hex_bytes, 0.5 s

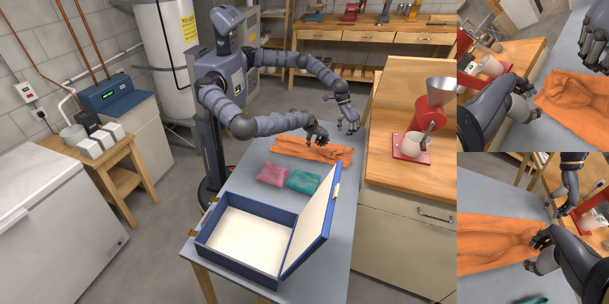R 354 744 910, -4 100 4, 88 2 47, 34, tips 15 22 124, 21 71 125, 4 72 125, -13 72 122, -28 74 110. L 526 735 982, -4 100 0, -46 -2 89, 33, tips 15 -23 124, 21 -71 125, 4 -72 125, -13 -72 122, -27 -75 109. Base. Camera 854, -6 64 77, 100 9 0

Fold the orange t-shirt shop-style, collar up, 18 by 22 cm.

5779EF86D7EB854C10A8A8007F38008007F48008008008008007F48008008008007617AF91E7FD860669AD87FE7C68007F88138008018147FF8018168007FE815800800800800
